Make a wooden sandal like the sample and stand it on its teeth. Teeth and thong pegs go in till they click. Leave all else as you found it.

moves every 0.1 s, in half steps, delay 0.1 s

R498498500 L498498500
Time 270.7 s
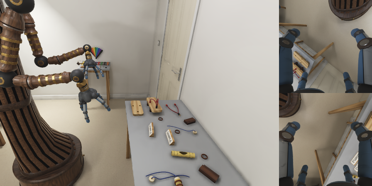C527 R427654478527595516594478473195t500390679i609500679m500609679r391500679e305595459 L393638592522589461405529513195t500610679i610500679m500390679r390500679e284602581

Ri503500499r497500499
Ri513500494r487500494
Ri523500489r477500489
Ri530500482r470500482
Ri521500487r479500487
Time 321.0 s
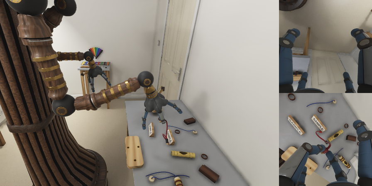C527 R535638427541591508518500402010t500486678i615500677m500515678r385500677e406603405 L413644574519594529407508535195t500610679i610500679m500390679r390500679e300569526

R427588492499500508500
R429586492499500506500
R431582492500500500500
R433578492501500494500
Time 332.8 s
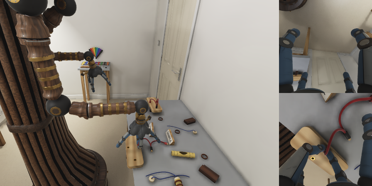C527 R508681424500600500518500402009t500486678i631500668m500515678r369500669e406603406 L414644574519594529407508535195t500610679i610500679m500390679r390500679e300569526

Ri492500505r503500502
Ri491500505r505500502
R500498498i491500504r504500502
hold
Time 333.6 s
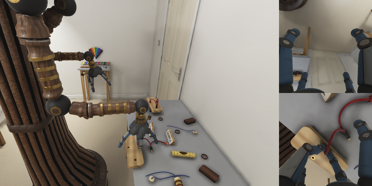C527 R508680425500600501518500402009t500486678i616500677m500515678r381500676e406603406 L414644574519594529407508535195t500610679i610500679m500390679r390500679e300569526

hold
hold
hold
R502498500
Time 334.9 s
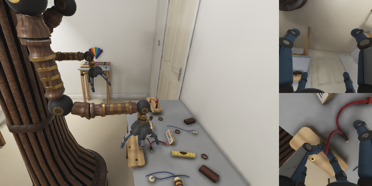C527 R510681425500600500517500402013t500484679i616500677m500517679r385500677e408602405 L413644574519594529407508535195t500610679i610500679m500390679r390500679e300569526

Rt500498499m500502499
Rt500494500i506500497m500506500r494500498
Rt500490500i516500491m500509500r484500492
Rt500493500i517500491m500507500r483500490
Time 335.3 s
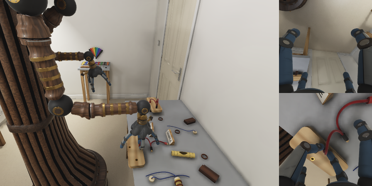C527 R510682425500600500517500401025t500478679i622500674m500522678r378500674e408603405 L414644574519594529407508535195t500610679i610500679m500390679r390500679e300569526

R498498500i516500490r484500489
R498496500i514500490m500501501r485500489
R498484500i511500491
R498468498i508500494r493500495
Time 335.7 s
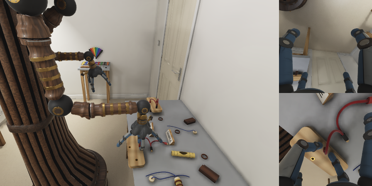C527 R510680425500600500517500402032t500474678i641500661m500526679r358500661e408603405 L414644574519594529407508535195t500610679i610500679m500390679r390500679e300569526

R500448498500496500500r496500497
R504436498500488500500i502500498m500499499r498500498
R514448497498464500500t500503499i499500501m500494498r501500500
R522472494496440500500t500501500i501500499m500499500r500500499
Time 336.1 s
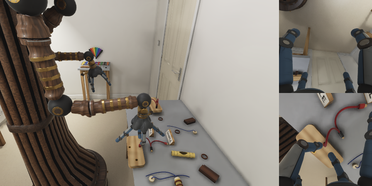C527 R512668425501600500531500405029t500475678i645500658m500524678r357500660e409602405 L413644574519594529407508535195t500610679i610500679m500390679r390500679e300569526

R529490491494420503500t500502499i499500501m500496498r498500498
R535500491494408503500t500499501i500500499m500502501r495500496
R537504491494406503500
R535506491494406503500i501500499
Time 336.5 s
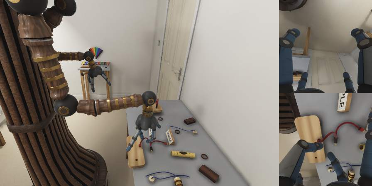C527 R519668423500600496583497445028t500475679i645500658m500523678r357500660e417601405 L414644574519594529407508535195t500610679i610500679m500390679r390500679e300569526

R533506491494404505500r497500497
R533504491494406505500
R528502494494426503500r497500497
R518502496496450502500
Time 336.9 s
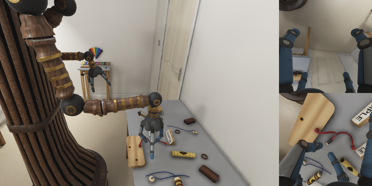C527 R527669421501600492600500509030t500475679i646500657m500524679r357500660e424600405 L414644574519594529407508535195t500610679i610500679m500390679r390500679e300569526

R508500497498474502500
R502498498500492500500
hold
hold
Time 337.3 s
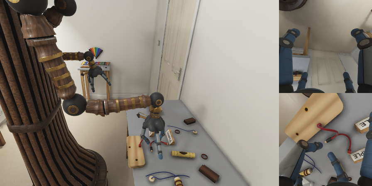C527 R528669421501600492598501521030t500475679i646500657m500524679r356500660e426600404 L414644574519594529407508535195t500610679i610500679m500390679r390500679e300569526

R498508502502502500500
R498518504504504500500
R501530508506506499500
R501542512510508501500
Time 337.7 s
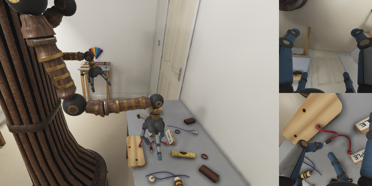C527 R528674422501600494598500519030t500475679i646500657m500524679r356500660e426600404 L414644574519594529407508535195t500610679i610500679m500390679r390500679e300569526

R501546512510508501500
R501544510508506499500
R498538504504504500500
R498530500
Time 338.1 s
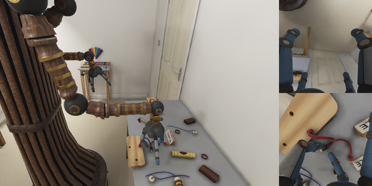C527 R529684424499600500599501514030t500475679i646500657m500524679r356500660e428599404 L414644574519594529407508535195t500610679i610500679m500390679r390500679e300569526

R500520498
R498512498
R498506500
hold
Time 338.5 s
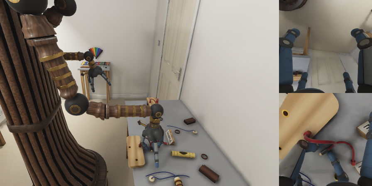C527 R529687424500600500599500514029t500475679i646500657m500524679r356500660e428599404 L413644574519594529407508535195t500610679i610500679m500390679r390500679e300569526

hold
Rt500503500m501498500r498500498
Rt500505500m501495500
R498504498
Rt500505500m500495500
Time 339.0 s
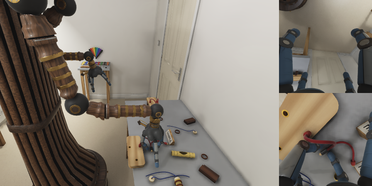C527 R529687425500600500599500514023t500479679i646500657m500521679r357500661e429599404 L414644574519594529407508535195t500610679i610500679m500390679r390500679e300569526

Rt500504500m500495500
Rt500504500m500495500
Rt500504500m500495500
Rt500501500m500499500
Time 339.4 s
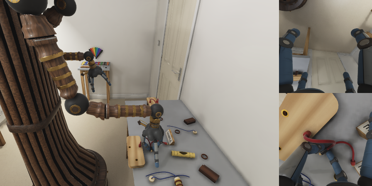C527 R529687425500600500599500514013t500483679i646500657m500516679r358500661e429599404 L413644574519594529407508535195t500610679i610500679m500390679r390500679e300569526

Rt500503498i498500502m500495497r498500498
Rt500506496i493500506m500491494r502500501
Rt500507495i492500506m500489493r506500505
Rt500507496i492500506r507500505
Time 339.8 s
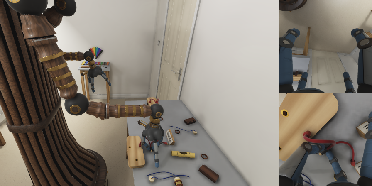C527 R529687425500600500599500514011t500484678i642500661m500515678r362500664e429599404 L413644574519594529407508535195t500610679i610500679m500390679r390500679e300569526

Ri492500506r505500504
Ri492500505m500490495r505500503
Ri492500505r506500504e497500508
R498498498i492500505r505500503
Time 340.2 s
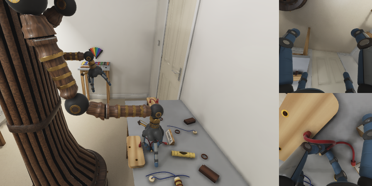C527 R529687425500600500599500514011t500484678i631500668m500515678r369500670e428599405 L413644574519594529407508535195t500610679i610500679m500390679r390500679e300569526

R498490500i492500505r506500503
R498476498i491500505
R496456498500502498500i491500504r505500503
R490442495502510496500i493500503r506500503
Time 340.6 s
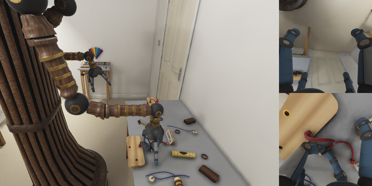C527 R529683424500600500599500513011t500484678i621500674m500515678r376500673e427599405 L414644574519594529407508535195t500610679i610500679m500390679r390500679e300569526

R479438488501526494500
R466442479503544492500
R455450474505564490500i499500501r503500501
R453460472505578490500
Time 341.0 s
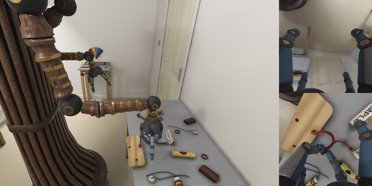C527 R524670421506600501599494488011t500484678i616500676m500515678r382500676e414602405 L413644574519594529407508535195t500610679i610500679m500390679r390500679e300569526

R460474476507586491500
R468486479509588493500
R472492482512590495500
R474494484512588495500
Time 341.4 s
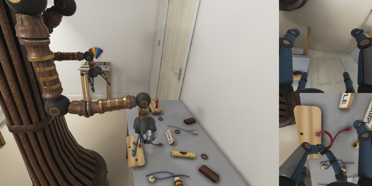C527 R516665416513599501570491429011t500484678i616500677m500515678r384500677e402603405 L413644574519594529407508535195t500610679i610500679m500390679r390500679e300569526

R476496484512586495500
R474500480513578493500
R469510471511562485500
R466524461508542477500
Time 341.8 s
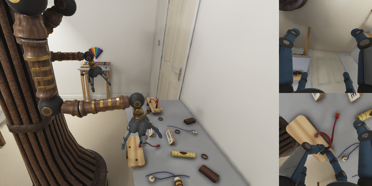C527 R511665412519598500514498401011t500484678i616500677m500515678r384500677e392603405 L414644574519594529407508535195t500610679i610500679m500390679r390500679e300569526

R464538453505520467500
R465542451502506460500
R470538458500500454500
R475530470500500452500e395470493
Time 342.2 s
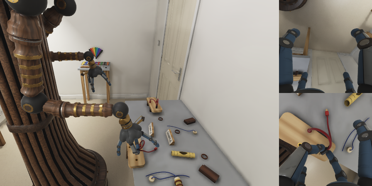C527 R505673402543590500499500400011t500484678i616500677m500515678r384500677e368599408 L413644574519594529407508535195t500610679i610500679m500390679r390500679e300569526

R482522483500498450500e410470486
R489516493498498450500e429472488
R492512497498500450500
R494512499500500450500
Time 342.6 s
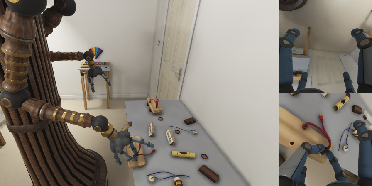C527 R502676399572569500499501400011t500484678i616500677m500515678r384500677e353593405 L413644574519594529407508535195t500610679i610500679m500390679r390500679e300569526

R494512501500498450500
R498512500498498450500
R498512498498500452500
R500510500498500452500
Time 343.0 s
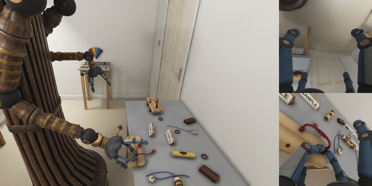C527 R502677399593538500500500400011t500484678i616500677m500515678r384500677e352593397 L413644574519594529407508535195t500610679i610500679m500390679r390500679e300569526

R502510500498500456500
R502508502499500466500
R502504502498500478500
R502500500499500490500
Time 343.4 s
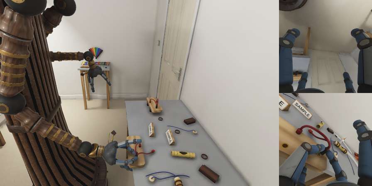C527 R503678399600509500500500400011t500484678i616500677m500515678r384500677e362596395 L413644574519594529407508535195t500610679i610500679m500390679r390500679e300569526

hold
hold
Rm498490495r501500500
hold
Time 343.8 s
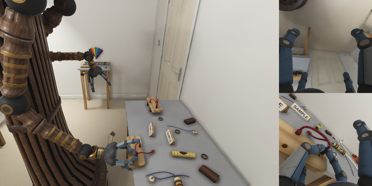C527 R503678399600507500500500400011t500484678i616500677m500515678r384500677e363597395 L413644574519594529407508535195t500610679i610500679m500390679r390500679e300569526

R502502500
Rm500489494
hold
hold
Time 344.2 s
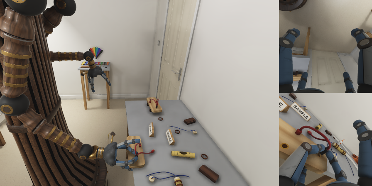C527 R503678399600507500500500400011t500484678i616500677m499515678r385500677e363597395 L413644574519594529407508535195t500610679i610500679m500390679r390500679e300569526

hold
hold
R502500498500500498500
R502502498498500496500
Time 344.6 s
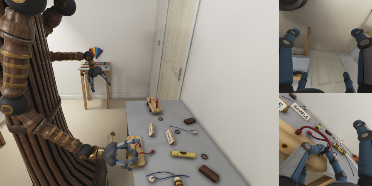C527 R503678399600507500500500400011t500484678i616500677m500515678r385500677e363597395 L413644574519594529407508535195t500610679i610500679m500390679r390500679e300569526

R502502498
R500504496498500498500
R500504498
R500506500
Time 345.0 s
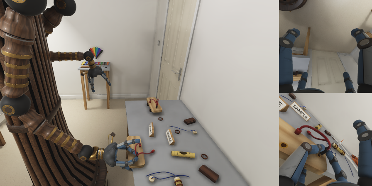C527 R503679399600505500500498400011t500484678i616500677m500515678r385500677e365597395 L413644574519594529407508535195t500610679i610500679m500390679r390500679e300569526

R500508500
R500510500
R500508500
R500506500
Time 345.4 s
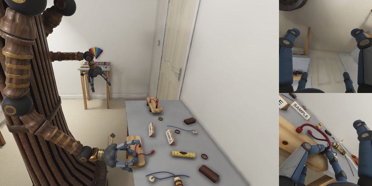C527 R503680399600505500500498400011t500484678i616500677m500515678r385500677e366598395 L413644574519594529407508535195t500610679i610500679m500390679r390500679e300569526

hold
hold
hold
Rt500503498m500494497
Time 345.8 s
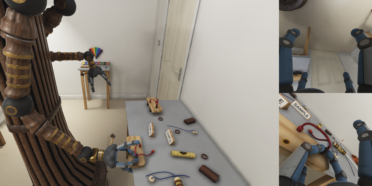C527 R503681399600505500500498400011t500484678i616500677m500515678r385500677e367598395 L413644574519594529407508535195t500610679i610500679m500390679r390500679e300569526

Rt500499500m500499500
Rm500501500
Rt500499500m500502500
Rt500498500m500502500
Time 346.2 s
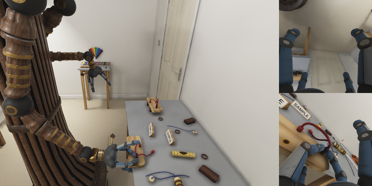C527 R503681399600505500500498400014t500483678i616500677m500516679r385500677e367598395 L413644574519594529407508535195t500610679i610500679m500390679r390500679e300569526

Rt500497500i502500499m500503500r498500499
Rt500496500i506500497m500505500r494500497
Ri516500491r485500492
Ri517500490r483500490
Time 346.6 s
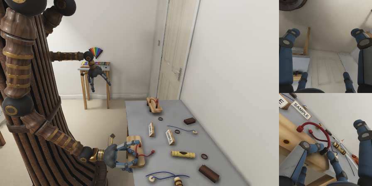C527 R503681399600505500500498400021t500479678i619500675m500520678r381500675e367598395 L413644574519594529407508535195t500610679i610500679m500390679r390500679e300569526

Ri516500490m500502500r480500488
R502500498499496506500i513500491r485500489
R502496498494492519500i511500492r490500492
R502492498491488529500t500499501i508500494r496500496
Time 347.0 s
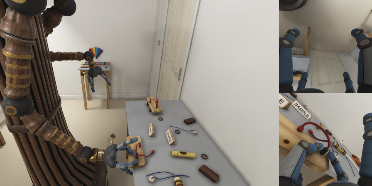C527 R503681399600509502502497400025t500478678i640500663m500522678r359500662e363597394 L413644574519594529407508535195t500610679i610500679m500390679r390500679e300569526

R502492498489484533500r495500496e454480460
R502492498489480535500e467478443
R502492496491482533500i501500499r495500496
R502494496494484527500r498500498
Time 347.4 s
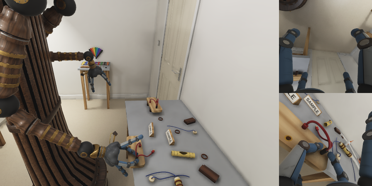C527 R504680399593534512516490402026t500477679i644500659m500522678r356500659e356592382 L413644574519594529407508535195t500610679i610500679m500390679r390500679e300569526

R504496498496484520500i502500498
R504496498494484521500r498500498
R504494498494486521500
R502494498496484518500
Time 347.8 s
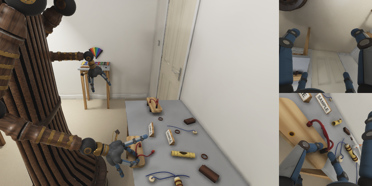C527 R504680399584550521530490405026t500477679i644500660m500522678r356500660e361588362 L413644574519594529407508535195t500610679i610500679m500390679r390500679e300569526

R502496498498484518500i503500497e544474410
R504496498500484518500e549474419
R504496500498482518500
R504494500495480516500e561466422
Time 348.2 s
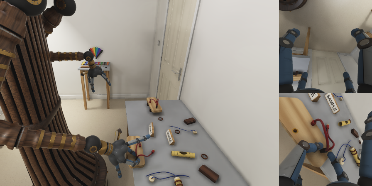C527 R504679398573562529542494410026t500477679i644500660m500522678r356500659e372581343 L413643574519594529407508535195t500610679i610500679m500390679r390500679e300569526

R504494500491476517500e570464425
R504494498486470519500e580460429
R504492500478462518500t500501499i502500498r498500498e587460436
R504492504461452514500t500505498i501500499m500495498r499500499e597460445
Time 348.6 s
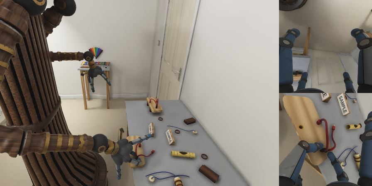C527 R504678398556574537561493421026t500477679i644500660m500522678r356500659e388573328 L413643574519594529407508535195t500610679i610500679m500390679r390500679e300569526

R505494506447442511500t500501500i503500497m500501500r498500498e605466460
R507492505445436511500t500502499i502500498m500497499r499500499e591484486
R506492503449432513500t500504498i499500500m500493497r502500501e575504509
R505494506453430516500t500507496i495500504m500490495r506500505e568516524
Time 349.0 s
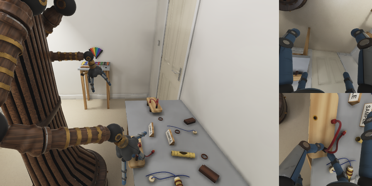C527 R505678398535590526590476463020t500480678i642500661m500520677r357500661e408569324 L414644574519594529407508535195t500610679i610500679m500390679r390500679e300569526

R505494506455428518500i493500505m500492496r507500506e567524536
R505494506460426522500t500504498i495500504r506500504e566530546
R505496506468430525500i497500502r505500504e559532553
R502498504476444522500i499500500r505500503e545530552
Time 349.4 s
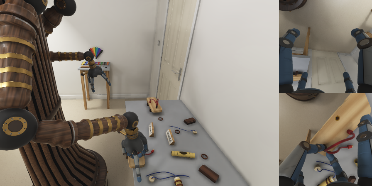C527 R506677399511599509596488524013t500483677i631500670m500515675r367500668e423574333 L413644574519594529407508535195t500610679i610500679m500390679r390500679e300569526

R500498502485462515500i499500501r506500504e528524540
R498498500493482507500i496500502
Ri495500503r505500503
R498500500m500498499r503500501
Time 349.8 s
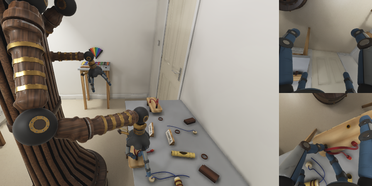C527 R506676399500600501588500547012t500482677i627500672m500514675r373500672e427577337 L414644574519594529407508535195t500610679i610500679m500390679r390500679e300569526

Rt500501500i496500502m500501501
Rt500500501i499500500m500503501
Ri501500499m500502501
Rt500497502i518500488m500505504r484500489
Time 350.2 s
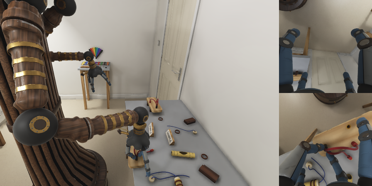C527 R506677399500600500588500547015t500482678i624500674m500516676r376500673e427577338 L414644574519594529407508535195t500610679i610500679m500390679r390500679e300569526

Rt500497501i518500488m500504503
Ri515500489r484500489
Ri508500493r490500492
Rr494500495
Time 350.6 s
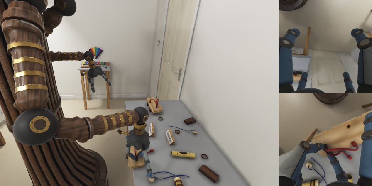C527 R506677399500600500588500547022t500479679i643500661m500520679r357500661e427577338 L414644574519594529407508535195t500610679i610500679m500390679r390500679e300569526

R496502500i503500497e493508509
R496510500i504500496r496500496e485516517
R496514502i504500496r497500497e486518519
R494514505498502500500i503500497m500499500r498500498e486520521
